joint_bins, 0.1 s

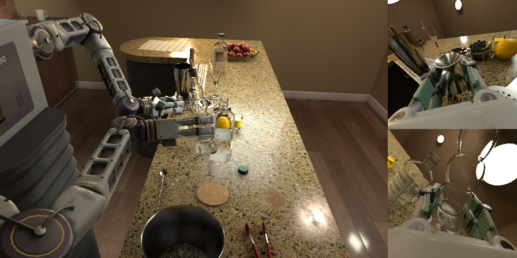R joints 66 17 -93 107 -24 -71 -120, 596 151 207, 94 34 -4, 31 -79 53, 60. L joints 15 89 -61 131 -21 -88 -58, 454 521 81, 71 67 -23, 69 -73 -1, 38. Torso joints 480. Camera 624 -573 644, -7 85 -53, 100 9 1

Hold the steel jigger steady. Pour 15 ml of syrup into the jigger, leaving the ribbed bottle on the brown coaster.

124 130 134 129 129 128 138 115 129 129 129 123 133 129 130 69 128
